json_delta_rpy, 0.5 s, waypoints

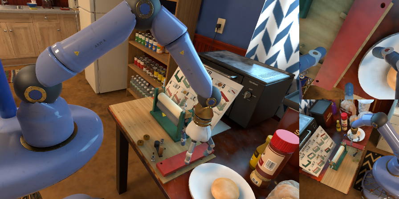R 526 -168 76, -1 0 -100, 5 -100 0, 91, tips 0 -53 147, 46 27 147, -46 26 147. Base. Camera 101 -522 606, 44 74 -51, 88 -46 9

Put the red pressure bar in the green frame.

{"arm": {"position": {"x": 0.5, "y": 3.6, "z": -23.1}, "rotation": {"roll": -0.2, "pitch": -0.3, "yaw": 0.4}, "thumb": {"thumb_x": 0.0, "thumb_y": -0.2, "thumb_z": 0.0}, "index": {"index_x": -0.2, "index_y": -0.6, "index_z": 0.5}, "middle": {"middle_x": -0.2, "middle_y": 0.2, "middle_z": 0.0}}, "base": {"forward": 0.2, "left": -0.2, "turn_left": 0.0}}
